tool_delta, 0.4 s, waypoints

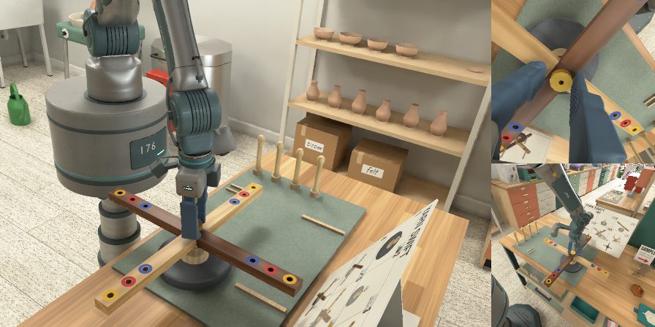R -59 537 724, 3 99 10, 15 -10 98, 39. Base. Camera 654, 4 48 87, 100 -8 0

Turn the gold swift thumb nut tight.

R513494499499512393500 B500499500
